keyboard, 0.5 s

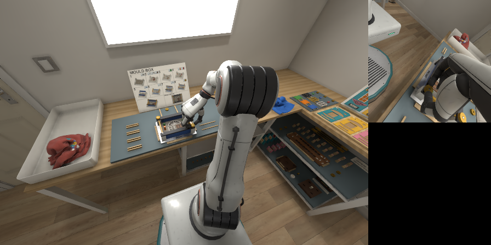R 49 586 514, 0 100 0, -89 0 -45, 6, tips 25 46 154, 25 86 156, 9 61 102, -14 57 91, -30 56 82. Base. Camera 669, 0 74 68, 100 0 0

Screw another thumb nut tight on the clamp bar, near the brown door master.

> d2 f1 i1 e43 x6 thumb -1 1 0 index 0 -1 0 middle 0 1 -7 ring -1 1 -7 little 0 1 -5
